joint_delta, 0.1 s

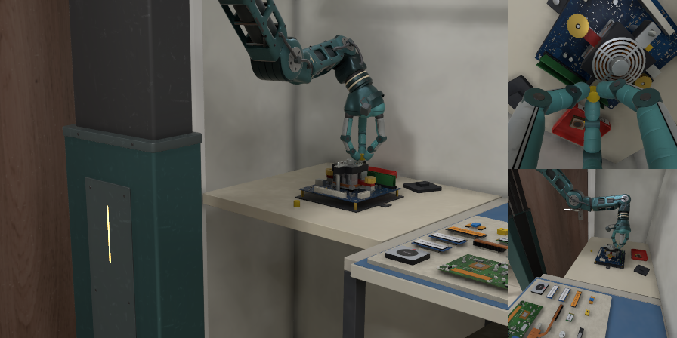R joints -7 34 62 -40 -95 -93, 569 -10 99, 0 1 -100, -11 99 1, 10, tips 0 -12 152, 12 7 152, -12 7 152. Torso joints 768. Base. Camera -990 -1037 496, 73 64 -23, 66 -75 -1

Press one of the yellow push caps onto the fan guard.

R500501496500502502502t500499500i501501500m499500500
